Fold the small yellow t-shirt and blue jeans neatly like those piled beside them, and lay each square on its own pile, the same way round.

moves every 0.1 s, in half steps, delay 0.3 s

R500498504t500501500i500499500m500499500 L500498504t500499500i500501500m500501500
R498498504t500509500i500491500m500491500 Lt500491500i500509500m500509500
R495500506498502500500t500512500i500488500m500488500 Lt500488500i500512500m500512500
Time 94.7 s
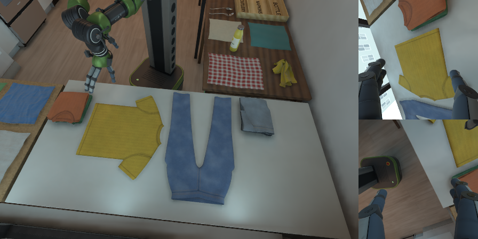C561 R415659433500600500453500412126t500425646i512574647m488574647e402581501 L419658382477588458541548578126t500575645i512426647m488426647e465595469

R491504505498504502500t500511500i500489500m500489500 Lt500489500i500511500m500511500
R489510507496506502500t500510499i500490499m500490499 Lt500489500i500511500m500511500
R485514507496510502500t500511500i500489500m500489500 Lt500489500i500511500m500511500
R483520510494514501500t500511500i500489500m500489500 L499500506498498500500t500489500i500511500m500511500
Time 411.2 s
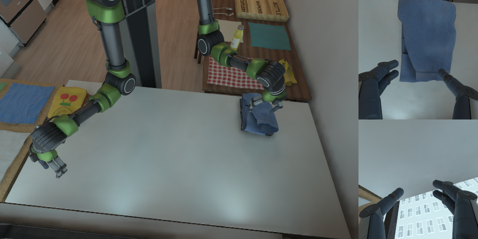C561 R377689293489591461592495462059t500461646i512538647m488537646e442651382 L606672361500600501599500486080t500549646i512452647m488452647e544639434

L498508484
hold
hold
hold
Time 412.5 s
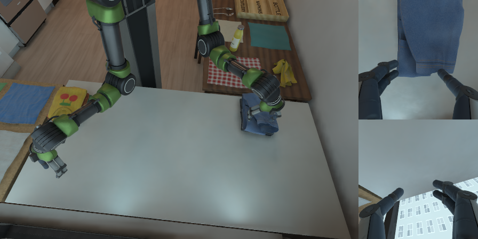C561 R377689293489591461592495462059t500461646i512538647m488537646e442651382 L604678353506600500599494486080t500549646i512452647m488452647e543637430

L500538502
L500538504
L500536502
L500532504
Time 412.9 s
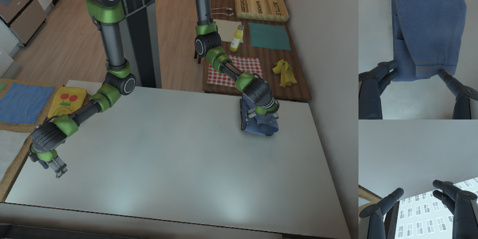C561 R377688293489591461592495462059t500461646i512538647m488537646e442651382 L604683352515599499598485487080t500549646i512452647m488452647e540639432

L500526502
hold
L500512504
hold
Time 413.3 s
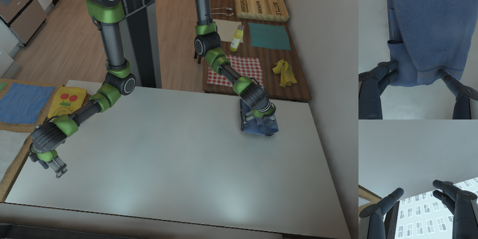C561 R377688293489591461592495462059t500461646i512538647m488537646e442651382 L604689352515599499598485486080t500549646i512452647m488452647e540639432

hold
Lm500499500
hold
hold
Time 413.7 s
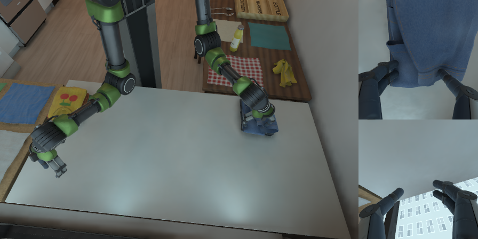C561 R377689293489591461592495462059t500461646i512538647m488537646e442651382 L604690352515599499598485486080t500549646i512452646m488452646e540639432

hold
hold
Lt500500499m500499501
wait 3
L500500504
L500492504m500499501
L500480504t500499501
L500468504
L500458504498500498500
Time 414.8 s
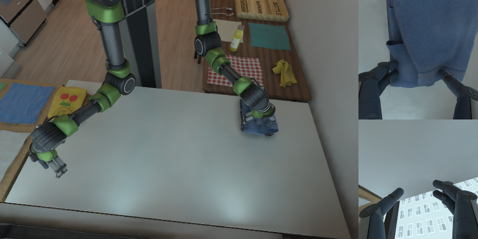C561 R377689293489591461592495462059t500461646i512538647m488537646e442651382 L604690352514599499598486486080t500549645i512452646m488452646e540639432

L500456504
L501454506500500502500m500501500
L506454505499500506500t500496500i500504500m500503500
L514456505501500510500i500505500m500504500
